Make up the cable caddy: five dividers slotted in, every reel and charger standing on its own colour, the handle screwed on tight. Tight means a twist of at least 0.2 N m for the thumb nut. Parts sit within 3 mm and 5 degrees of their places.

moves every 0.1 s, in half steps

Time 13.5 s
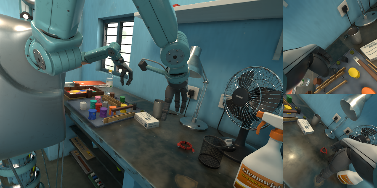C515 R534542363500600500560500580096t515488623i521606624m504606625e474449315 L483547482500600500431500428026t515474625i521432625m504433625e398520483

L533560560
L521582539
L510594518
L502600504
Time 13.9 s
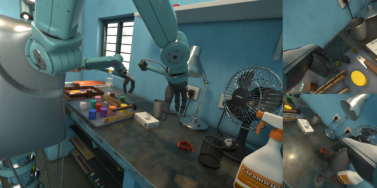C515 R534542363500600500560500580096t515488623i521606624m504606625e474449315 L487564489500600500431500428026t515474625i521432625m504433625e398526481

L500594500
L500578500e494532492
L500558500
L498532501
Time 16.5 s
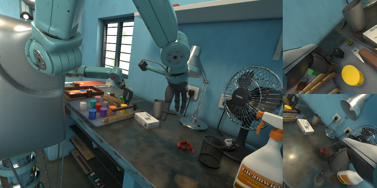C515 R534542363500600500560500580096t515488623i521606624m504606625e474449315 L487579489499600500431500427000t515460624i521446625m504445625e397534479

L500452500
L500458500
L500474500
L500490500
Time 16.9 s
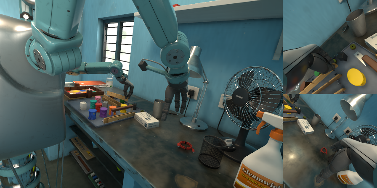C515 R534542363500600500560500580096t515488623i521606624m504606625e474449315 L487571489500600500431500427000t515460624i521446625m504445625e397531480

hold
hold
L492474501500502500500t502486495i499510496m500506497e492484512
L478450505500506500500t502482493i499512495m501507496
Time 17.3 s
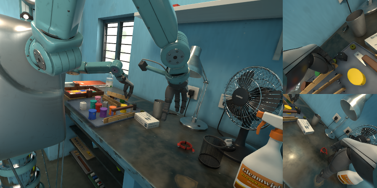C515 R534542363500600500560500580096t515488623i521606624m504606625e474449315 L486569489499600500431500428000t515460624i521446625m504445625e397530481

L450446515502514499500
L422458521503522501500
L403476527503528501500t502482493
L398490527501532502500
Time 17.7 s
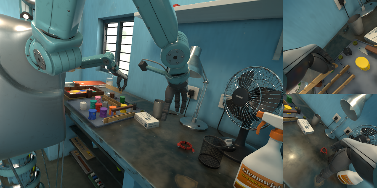C515 R534542363500600500560500580096t515488623i521606624m504606625e474449315 L472559493500600502421502439000t515460624i522447625m505446625e382529491

L399498524501536502500e386504543
L406500524503536501500e388498533
L409502522503536501500
L414502522500536500500
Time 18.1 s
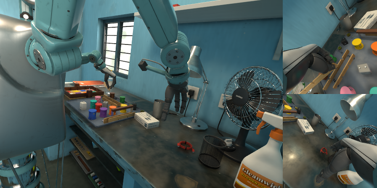C515 R534542363500600500560500580096t515488623i521606624m504606625e474449315 L451559498501600505408503461000t515460624i522447625m505445625e359529498

L416500521500538500500
L418500522502538499500
L420500522502536499500
L422502521502536499500
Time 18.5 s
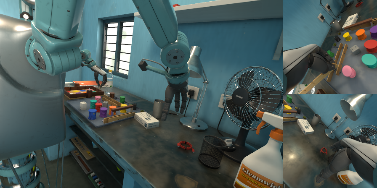C515 R534542363500600500560500580096t515488623i521606624m504606625e474449315 L434559502503600506401504487000t515460624i522447625m505446625e338528498

L421502519502536499500
L422500521502536499500
L420500522502536499500
L420500522502536499500
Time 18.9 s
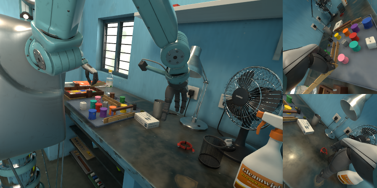C515 R534542363500600500560500580096t515488623i521606624m504606625e474449315 L417559506506600506401505514000t515460624i522447625m505446625e322525495

L418502522502538499500
L416500523502538499500
L414500522502536499500
L409500522502536499500t503482493
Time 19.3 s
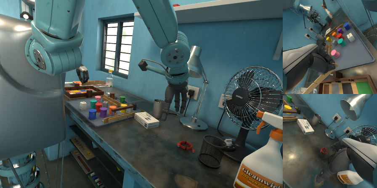C515 R534542363500600500560500580096t515488623i521606624m504606625e474449315 L399559511509599506408506540000t515460624i522447625m505446625e311521490

L404504524500536500500
L403514527500536500500
L413538525501532497500
L429560518502528499500
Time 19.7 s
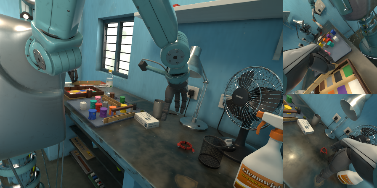C515 R534542363500600500560500580096t515488623i521606624m504606625e474449315 L380562516512599504421507561000t515460624i522447625m505446625e304518486

L456566510500518500500e496506495
L481558506501510502500e505508502
L494534502501504502500
hold
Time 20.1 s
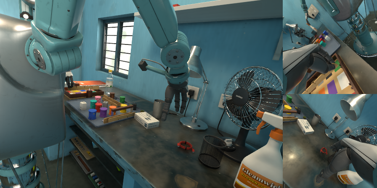C515 R534542363500600500560500580096t515488623i521606624m504606625e474449315 L374574518512599502427507568000t515460624i522447625m505446625e304520486

L500502500
hold
hold
L501504497503502497500
L500506496506502493500
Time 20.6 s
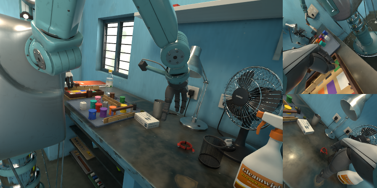C515 R534542363500600500560500580096t515488623i521606624m504606625e474449315 L374574517513599503428507569000t516460624i522447625m505446625e304520486

L499506498
L500504500
L500504500
L500506500
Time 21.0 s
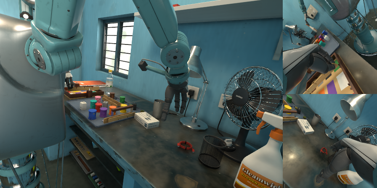C515 R534542363500600500560500580096t515488623i521606624m504606625e474449315 L374576517515599505428508569000t516460624i522447625m505446625e303520485

L500508500
L500510500
L500510500
L500510500
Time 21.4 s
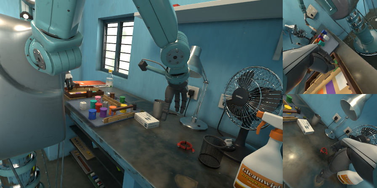C515 R534542363500600500560500580096t515488623i521606624m504606625e474449315 L374577517515599505428508569000t516460624i522447625m505446625e303521485

L500510500
L500512500
L500512500
L500510500
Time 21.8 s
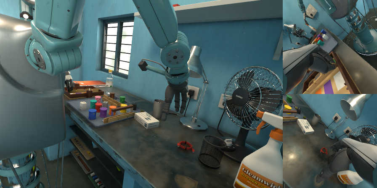C515 R534542363500600500560500580096t515488623i521606624m504606625e474449315 L374580517515599505428508569000t516460624i522447625m505446625e304521485

L500508500
L500508500
L500508500
L500500500
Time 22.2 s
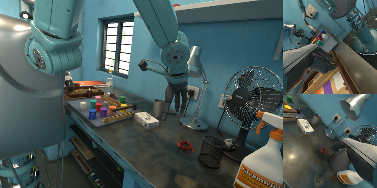C515 R534542363500600500560500580096t515488623i521606624m504606625e474449315 L374581517515599505428508569000t516460624i522447625m505446625e304522485

hold
hold
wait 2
Lt502483493m500505498
Lt501491497i499505498m500503499
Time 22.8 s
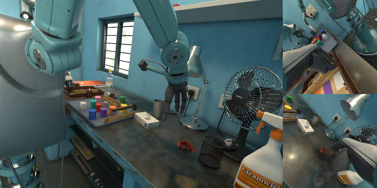C515 R534542363500600500560500580096t515488623i521606624m504606625e474449315 L374581517515599505428508569000t515460624i522447625m505446625e304522485

Lt500501500i500499500m500500499
Lm500499500
Lt500501500i500498500m500498500
Lt500501500i500498500m500498500
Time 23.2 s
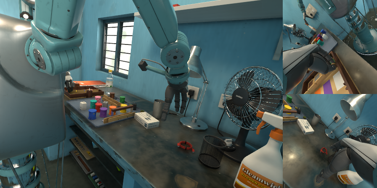C515 R534542363500600500560500580096t515488623i521606624m504606625e474449315 L374581517515599505428508569003t515462624i522445625m505444625e304522485

Lt500503500i500497500m500497500
Lt500506500i500493500m500495500
Li500494500
Lm499497500
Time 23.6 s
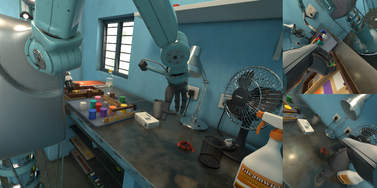C515 R534542363500600500560500580096t515488623i521606624m504606625e474449315 L374581517515599505428508569014t515468624i522438625m505439625e304522485

Li499499500
hold
hold
L509486500500498500500
L523462497500496500500
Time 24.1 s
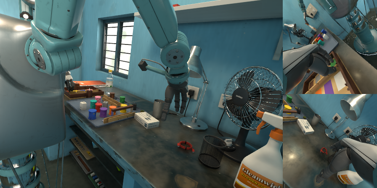C515 R534542363500600500560500580096t515488623i521606624m504606625e474449315 L375579517515599505427508568015t515468624i521438625m504438625e304521485

L549454492500486500500
L576464489499474503500
L588478488497466503500
L586490487497462503500
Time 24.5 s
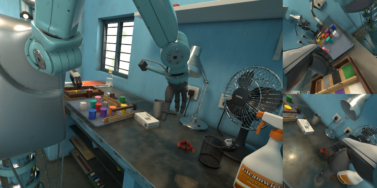C515 R534542363500600500560500580096t515488623i521606624m504606625e474449315 L391572515512599507415506553015t515468624i521438625m504438625e307522487

L578498488498462501500
L573498488498462501500
L570498489498462501500
L567500488496462502500
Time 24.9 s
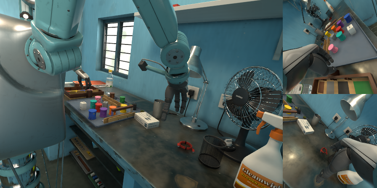C515 R534542363500600500560500580096t515488623i521606624m504606625e474449315 L406572513508599508404505527015t515468624i521438625m504438625e314526490

L563500490496462502500
L561500491496462502500
L561498491498462501500e544508516
L561500491496460502500
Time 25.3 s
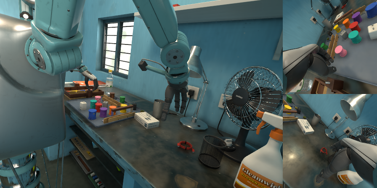C515 R534542363500600500560500580096t515488623i521606624m504606625e474449315 L419571511504600507400504500015t515468624i521438625m504438625e322528494

L561500491496460502500
L561500491496462502500
L561500491498462501500
L564500492497462499500
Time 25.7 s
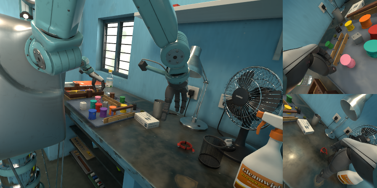C515 R534542363500600500560500580096t515488623i521606624m504606625e474449315 L432572509501600505404503472015t515468624i521438625m504438625e335532496

L566498491496462500500
L566498491496462500500
L570500489497462499500
L574500490498462501500
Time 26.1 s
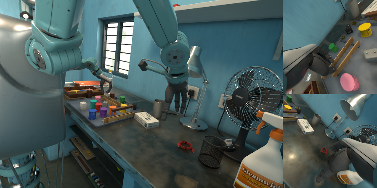C515 R534542363500600500560500580096t515488623i521606624m504606625e474449315 L447571507500600502416501446015t515468624i521438625m504438625e351536496

L582506488497462499500
L588514486497464499500
L576526489497470499500e587504473
L553538492500482500500
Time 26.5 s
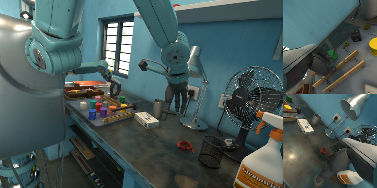C515 R534542363500600500560500580096t515488623i521606624m504606625e474449315 L463575504500600500431500427015t515468624i521438625m504438625e372538492

L526536495500492500500
L510520498
hold
hold
L498502501i500499500
